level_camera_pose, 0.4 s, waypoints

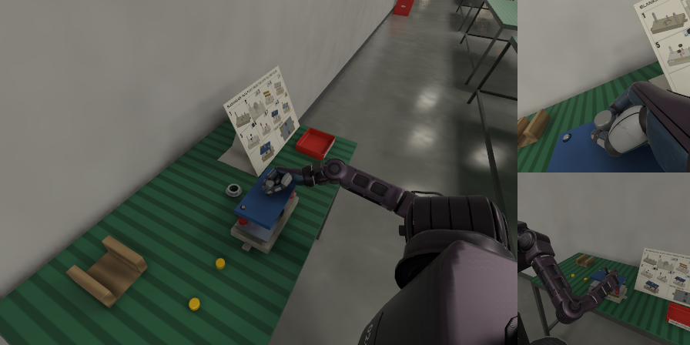R 50 545 499, -73 43 -53, -59 0 81, 0, tips 13 30 103, 14 43 102, 5 40 53, -8 34 48, -18 35 43. Base. Camera 1493, 4 69 72, 100 -5 0
R513636375427543447441500581000t500500500i500500500m500500500r500500500l500500500 B500500500

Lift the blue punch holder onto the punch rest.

R513629375427543447441500581000t506539474i508467475m500498500r499501499l500499500
